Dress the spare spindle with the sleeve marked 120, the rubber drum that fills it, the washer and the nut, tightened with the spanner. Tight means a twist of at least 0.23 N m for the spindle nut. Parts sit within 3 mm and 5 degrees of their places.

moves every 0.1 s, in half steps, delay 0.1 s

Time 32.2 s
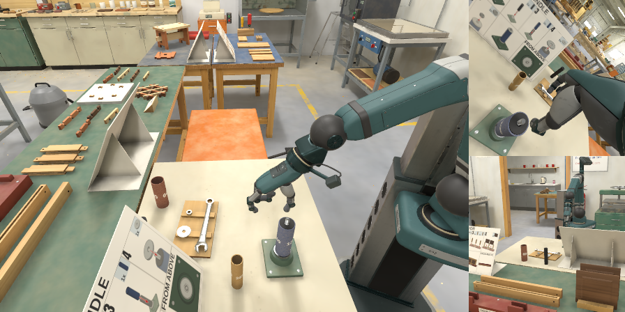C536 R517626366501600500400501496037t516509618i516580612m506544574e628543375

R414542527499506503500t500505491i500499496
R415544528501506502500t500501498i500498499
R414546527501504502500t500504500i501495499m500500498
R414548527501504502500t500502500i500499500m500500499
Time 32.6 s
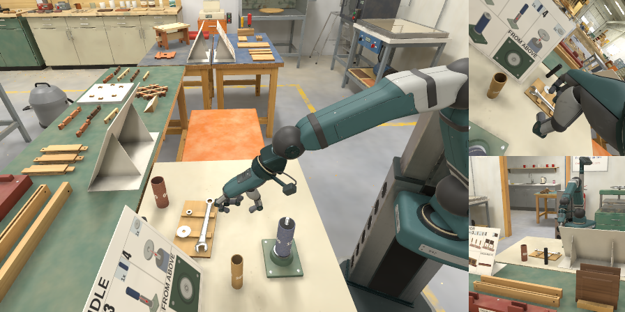C536 R500635371501600500400501499032t516514609i516579609m506544574e613549376

R414548527499506503500t500504498i500497498m500500498
R417548527t500506498i500495498m500500497
R417548525501504502500t500505499
R417550525t500497499i500503499m500500502
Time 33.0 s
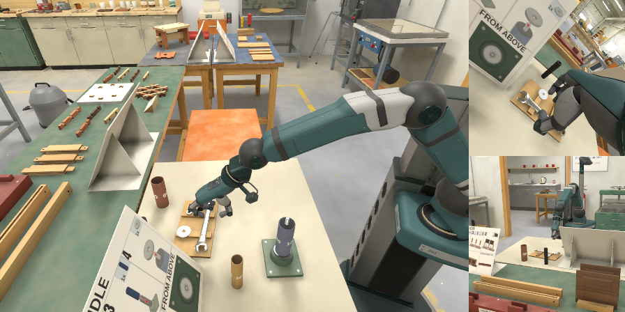C536 R482645376501600500400501503024t516520607i516574608m506544571e595561377

R422554524499504503500m500500504
R430554522t500495500
R444550519501502502500
R455548514
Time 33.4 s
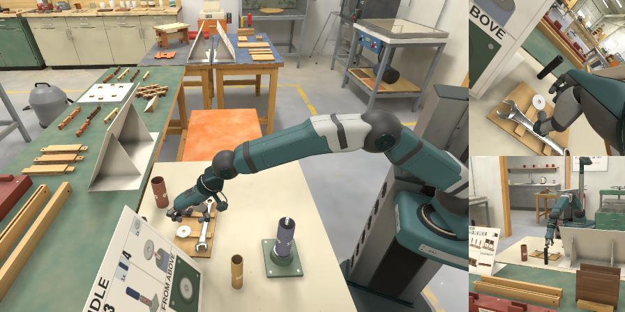C536 R465657381501600500400501505029t516516607i516578607m506544574e580578379

R470542508
R484534505
R493520504499502503500
R497508502
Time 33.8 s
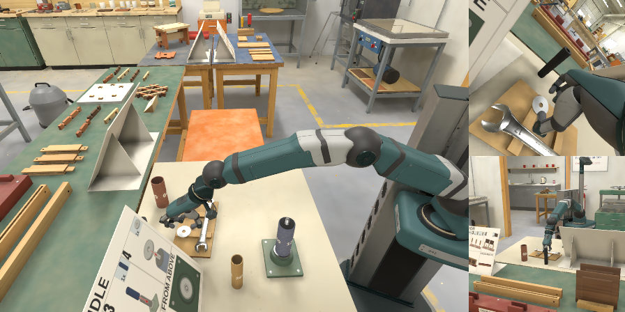C536 R460665383500600500400500506030t516516607i516578607m506544574e574589380

R500502500
hold
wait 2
R500500500
R500504500
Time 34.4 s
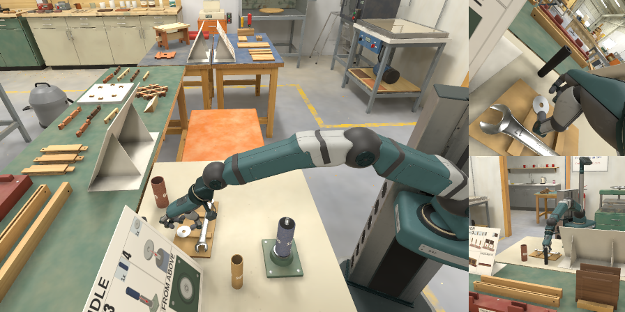C536 R460665383500600500400500506030t516516607i516578607m506544574e574589380

R502510499
R503512501
R503512501
R500512500
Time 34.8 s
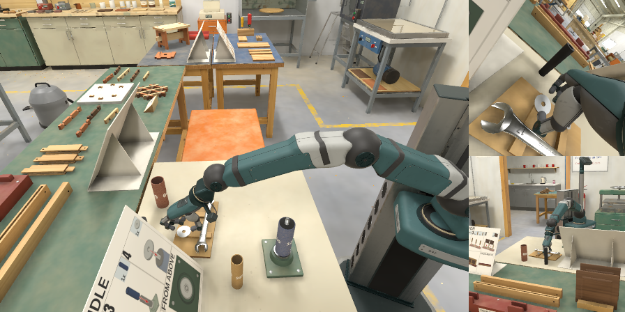C536 R460667383500600500400500506030t516516607i516578607m506544574e574590380

R500512500
R500510500
R500508500
hold
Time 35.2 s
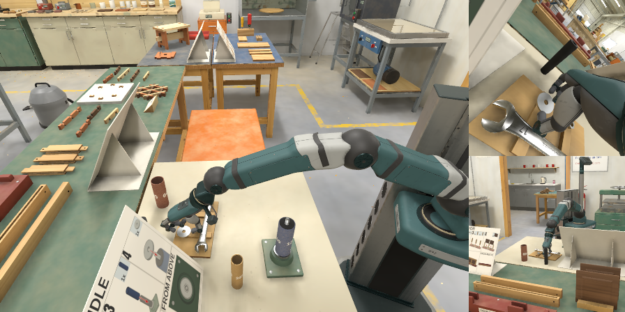C536 R460670383500600500400500506030t516516607i516578607m506544574e573591380

hold
Rt500504499i500495500
hold
Rt501506499
Ri500495501
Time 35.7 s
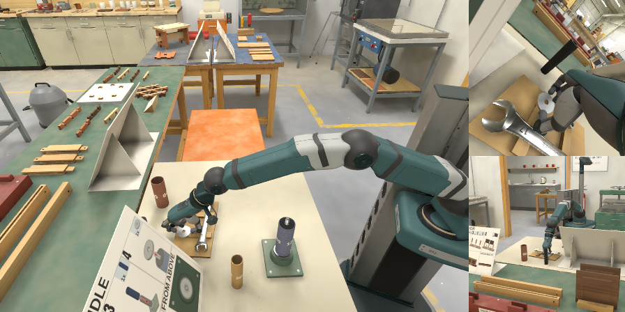C536 R460670383500600500400500506025t516519606i516574607m506544574e573591380

Rt501500500i500499500
Rt500501500i500497499m500500498
Rt500502500m500500497
Rt500503500i501496499m500500497
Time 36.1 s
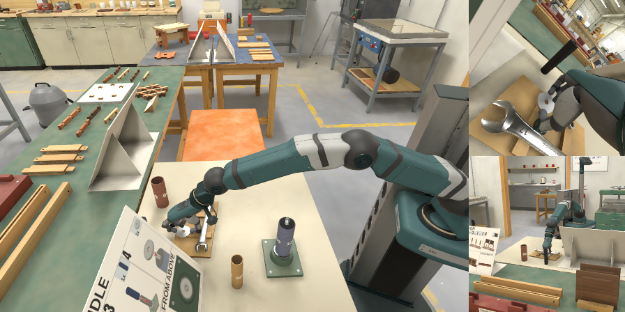C536 R460670383500600500400500506024t516520606i517573607m506544573e573591380

Rm500500497
Rm500500497
hold
R503498498m500500498
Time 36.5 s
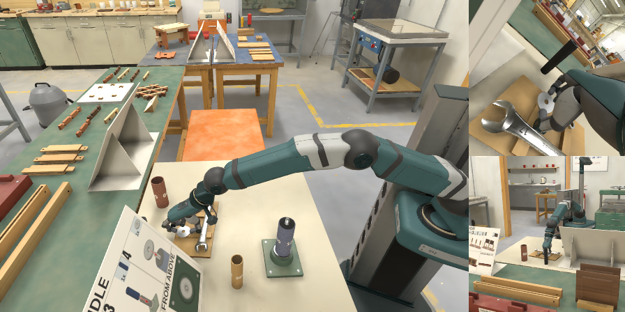C536 R460670383500600500400500506023t516520606i517573607m506544569e573591380

R510476497
R522452494500498500500
R541434488t500505499i500495499
R559432482500498500500
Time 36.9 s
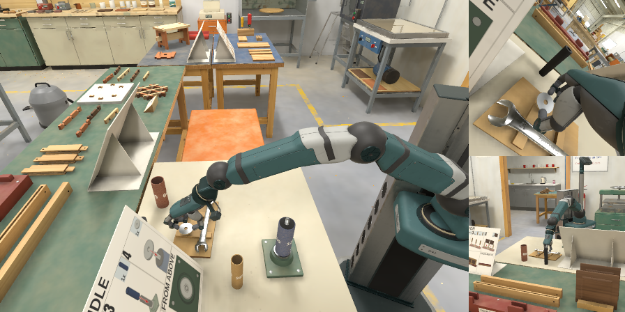C536 R465661381500600500400500505023t516520607i517572607m506544568e578581380

R571434480500496500500t500506498i501494498m500500498
R579440477
R583446475499496498500t500507498i501492498m500500497
R584450474501496497500
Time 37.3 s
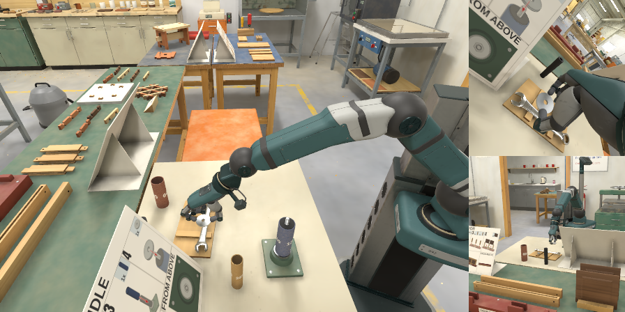C536 R479650377499600500400499503023t516520607i517572608m506544566e589567378

R584452474501496497500
R586454473499496498500t500508498i501492497m500501498
R586456473499496498500
R586456473501494497500
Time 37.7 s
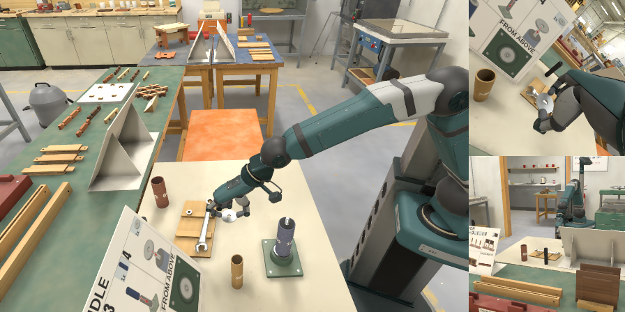C536 R500638372499600500400499500023t516520607i517572608m506545564e611550376

R586456473501494497500
R585458472499494498500
R583462473499494498500
R578468476499494498500
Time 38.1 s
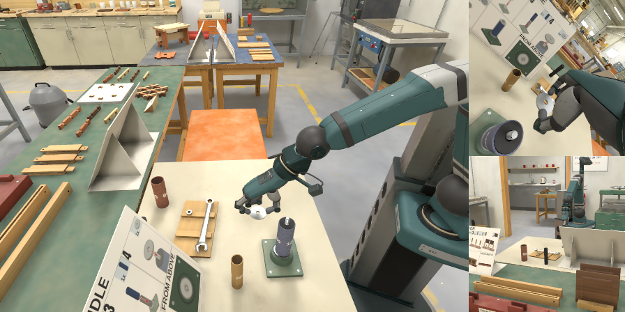C536 R517631367499600500400499496023t516520607i517572608m506545563e625544375

R566478478
R553490481501496497500
R539502487501496497500
R525510490t500506498i501494497m500500499
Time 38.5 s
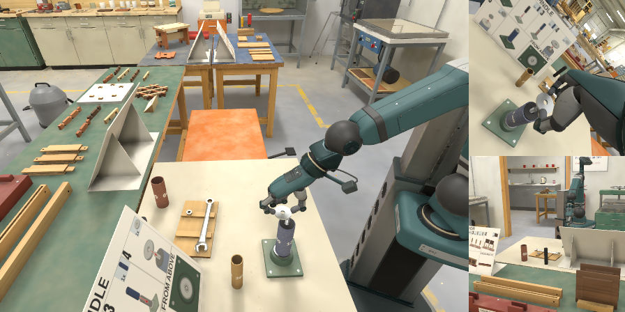C536 R530627363499600500400499492023t516520607i517572608m506545563e640541375

R510510494t500504499i501496498
R502506496m500500501
hold
R500502500m500500502
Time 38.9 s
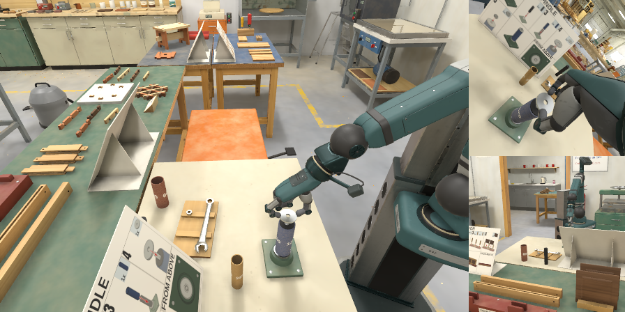C536 R533629362500600500400500492023t516520607i517572608m506545564e642541375

hold
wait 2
R500500500
R502504499
R504508500
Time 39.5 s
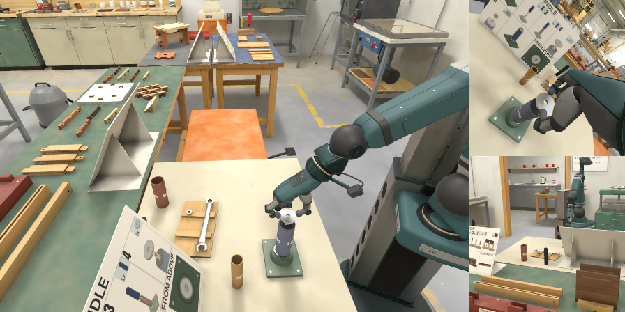C536 R533629362500600500400500492023t516520607i517572608m506545565e642541375

R503510501
R502510499
R500512500
R500514500i501495499
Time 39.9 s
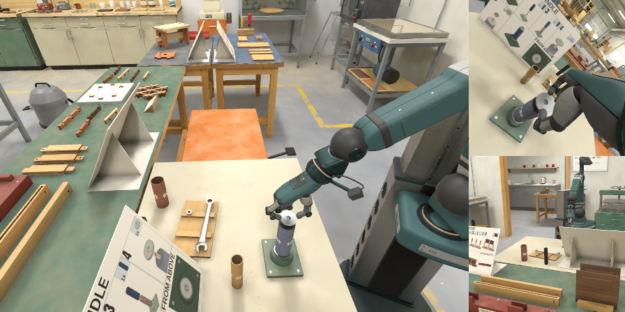C536 R533631362499600500400499492023t516520607i517573607m506545565e641541375

R500498500500500500500t500505498
Ri501493499m500500499
hold
Ri501493498m500500498
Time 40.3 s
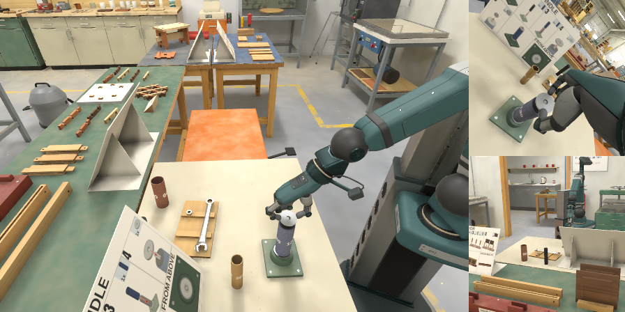C536 R533631362499600500400499492023t516521606i517573608m506545564e641541375

hold
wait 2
R502498499
R502494499
R501494502502500499500t500505499i501493497
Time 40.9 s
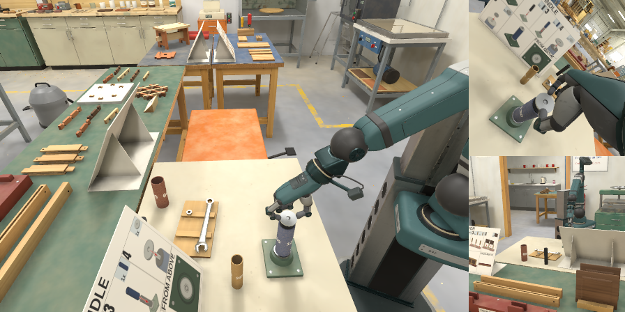C536 R533631362500600500400500492023t516521606i517573608m506545563e642541375

R499498503
R498504501
R500508500
R500510500
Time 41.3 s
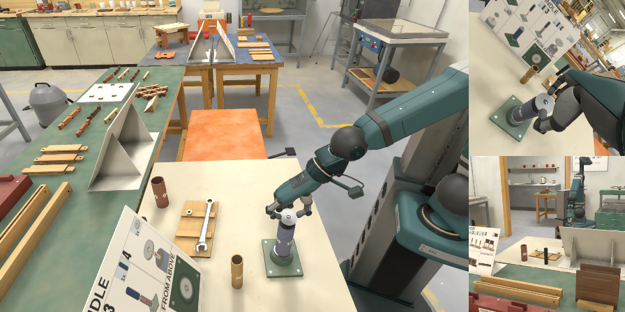C536 R533630362500600500400500491023t516520607i517572608m506545563e641541375

R500512500
R500500500500500500500t500507498i501492498
R502492499500500500500
Ri501492497
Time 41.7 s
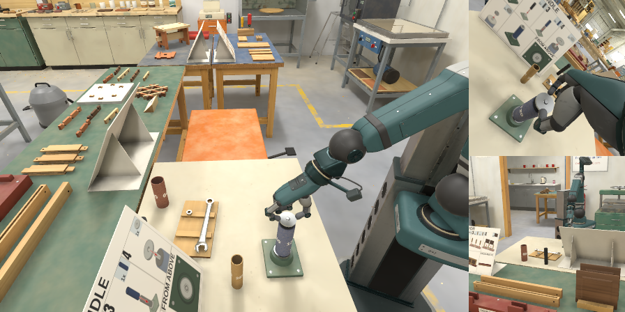C536 R533632362500600500400500492023t516520607i517572608m506545563e641541375

hold
hold
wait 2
R500498500
R500494500
